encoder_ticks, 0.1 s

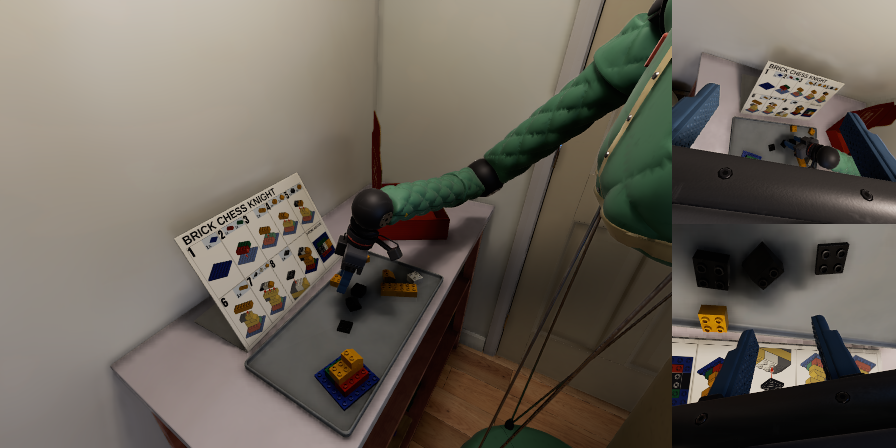R joints 36 18 -70 109 -155 90 50, 596 128 921, 29 13 -95, -41 91 0, 49. L joints 6 66 32 123 -88 84 28, 608 541 1471, 65 -41 -64, -15 -89 42, 110. Torso joints 914. Camera 264 651 1437, 48 -72 -50, -85 -53 -4
2452,2255,1246,3290,290,3071,2622,49,2119,2793,2408,3445,1045,3004,2367,110,914

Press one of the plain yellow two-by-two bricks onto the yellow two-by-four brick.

2479,2287,1241,3272,298,3082,2778,49,2119,2793,2410,3445,1046,3005,2367,110,914
